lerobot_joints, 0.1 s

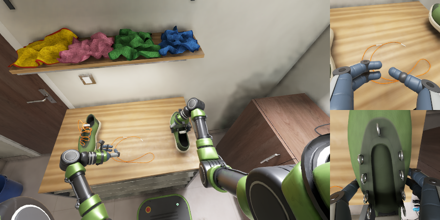R joints 3 14 86 41 -104 96, 528 -178 969, -10 1 -100, 1 -100 -1, 81, tips 0 -53 145, 12 45 147, -12 43 146. L joints 30 -10 107 58 -111 34, 451 241 994, 57 -34 -75, -45 -89 6, 13, tips 0 16 130, 12 -14 131, -12 -15 131. Torso joints 788. Base. Camera 108 -11 1785, 59 -9 -80, -15 -99 0
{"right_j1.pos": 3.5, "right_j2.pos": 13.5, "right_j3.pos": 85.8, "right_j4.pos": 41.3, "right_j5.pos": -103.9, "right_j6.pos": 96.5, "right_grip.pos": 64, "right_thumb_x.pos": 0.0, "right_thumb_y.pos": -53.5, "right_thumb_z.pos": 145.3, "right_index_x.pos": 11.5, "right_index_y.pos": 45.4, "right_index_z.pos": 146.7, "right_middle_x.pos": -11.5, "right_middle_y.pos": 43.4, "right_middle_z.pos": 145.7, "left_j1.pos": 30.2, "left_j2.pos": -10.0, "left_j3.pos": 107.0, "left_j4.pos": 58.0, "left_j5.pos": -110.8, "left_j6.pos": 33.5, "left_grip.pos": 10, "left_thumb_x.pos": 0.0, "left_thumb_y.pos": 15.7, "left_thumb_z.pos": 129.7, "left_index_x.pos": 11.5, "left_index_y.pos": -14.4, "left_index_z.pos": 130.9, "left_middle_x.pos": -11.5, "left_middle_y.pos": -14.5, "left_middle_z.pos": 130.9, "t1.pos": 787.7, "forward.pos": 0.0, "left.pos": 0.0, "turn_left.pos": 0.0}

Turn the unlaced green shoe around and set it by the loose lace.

{"right_j1.pos": 3.0, "right_j2.pos": 12.6, "right_j3.pos": 93.8, "right_j4.pos": 42.9, "right_j5.pos": -108.9, "right_j6.pos": 93.0, "right_grip.pos": 52, "right_thumb_x.pos": 0.0, "right_thumb_y.pos": -16.0, "right_thumb_z.pos": 140.4, "right_index_x.pos": 11.5, "right_index_y.pos": 15.6, "right_index_z.pos": 141.7, "right_middle_x.pos": -11.5, "right_middle_y.pos": 14.6, "right_middle_z.pos": 139.9, "left_j1.pos": 30.3, "left_j2.pos": -10.0, "left_j3.pos": 106.9, "left_j4.pos": 57.9, "left_j5.pos": -110.8, "left_j6.pos": 33.5, "left_grip.pos": 10, "left_thumb_x.pos": 0.0, "left_thumb_y.pos": 15.8, "left_thumb_z.pos": 129.8, "left_index_x.pos": 11.5, "left_index_y.pos": -14.2, "left_index_z.pos": 130.4, "left_middle_x.pos": -11.5, "left_middle_y.pos": -14.6, "left_middle_z.pos": 130.8, "t1.pos": 787.8, "forward.pos": -0.2, "left.pos": 0.0, "turn_left.pos": 0.0}
